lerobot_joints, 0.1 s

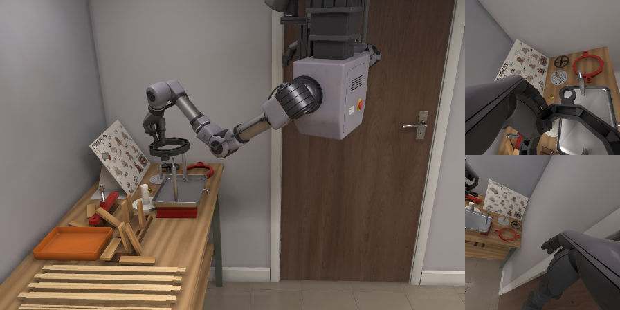R joints 50 95 127 -78 98 -143, 293 -342 552, 0 0 -100, 100 0 0, 96, tips 15 -12 123, 26 105 124, 5 106 125, -16 106 122, -40 102 103. L joints 50 -2 82 10 -108 -14, 635 225 303, -18 3 -98, -91 36 18, 17, tips 15 -28 124, 22 -60 125, 5 -60 125, -12 -43 56, -28 -40 51. Torso joints 671. Base. Camera -474 1327 815, 53 -77 -36, -83 -55 -3
{"right_j1.pos": 50.0, "right_j2.pos": 94.9, "right_j3.pos": 126.6, "right_j4.pos": -78.4, "right_j5.pos": 97.6, "right_j6.pos": -143.2, "right_grip.pos": 100, "right_thumb_x.pos": 15.0, "right_thumb_y.pos": -12.0, "right_thumb_z.pos": 123.1, "right_index_x.pos": 25.9, "right_index_y.pos": 105.4, "right_index_z.pos": 124.4, "right_middle_x.pos": 5.0, "right_middle_y.pos": 106.3, "right_middle_z.pos": 125.3, "right_ring_x.pos": -16.1, "right_ring_y.pos": 106.2, "right_ring_z.pos": 121.7, "right_little_x.pos": -39.7, "right_little_y.pos": 102.0, "right_little_z.pos": 103.2, "left_j1.pos": 50.2, "left_j2.pos": -1.9, "left_j3.pos": 82.3, "left_j4.pos": 9.8, "left_j5.pos": -107.8, "left_j6.pos": -14.4, "left_grip.pos": 18, "left_thumb_x.pos": 14.7, "left_thumb_y.pos": -27.7, "left_thumb_z.pos": 124.4, "left_index_x.pos": 21.6, "left_index_y.pos": -60.1, "left_index_z.pos": 125.3, "left_middle_x.pos": 5.0, "left_middle_y.pos": -60.2, "left_middle_z.pos": 124.6, "left_ring_x.pos": -11.8, "left_ring_y.pos": -43.2, "left_ring_z.pos": 55.9, "left_little_x.pos": -27.8, "left_little_y.pos": -40.2, "left_little_z.pos": 51.0, "t1.pos": 670.6, "forward.pos": 0.0, "left.pos": 0.0, "turn_left.pos": 0.0}

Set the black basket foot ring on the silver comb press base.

{"right_j1.pos": 50.0, "right_j2.pos": 94.8, "right_j3.pos": 126.6, "right_j4.pos": -78.4, "right_j5.pos": 97.5, "right_j6.pos": -143.1, "right_grip.pos": 100, "right_thumb_x.pos": 15.0, "right_thumb_y.pos": -12.0, "right_thumb_z.pos": 123.1, "right_index_x.pos": 25.9, "right_index_y.pos": 105.4, "right_index_z.pos": 124.4, "right_middle_x.pos": 5.0, "right_middle_y.pos": 106.3, "right_middle_z.pos": 125.3, "right_ring_x.pos": -16.1, "right_ring_y.pos": 106.2, "right_ring_z.pos": 121.8, "right_little_x.pos": -39.7, "right_little_y.pos": 102.0, "right_little_z.pos": 103.2, "left_j1.pos": 51.8, "left_j2.pos": -8.1, "left_j3.pos": 76.9, "left_j4.pos": 3.8, "left_j5.pos": -103.5, "left_j6.pos": -15.4, "left_grip.pos": 2, "left_thumb_x.pos": 18.8, "left_thumb_y.pos": -58.7, "left_thumb_z.pos": 112.1, "left_index_x.pos": 20.7, "left_index_y.pos": -44.4, "left_index_z.pos": 118.5, "left_middle_x.pos": 5.0, "left_middle_y.pos": -47.9, "left_middle_z.pos": 119.4, "left_ring_x.pos": -11.7, "left_ring_y.pos": -43.3, "left_ring_z.pos": 55.9, "left_little_x.pos": -27.6, "left_little_y.pos": -40.3, "left_little_z.pos": 51.0, "t1.pos": 670.7, "forward.pos": 0.0, "left.pos": 0.2, "turn_left.pos": 0.0}
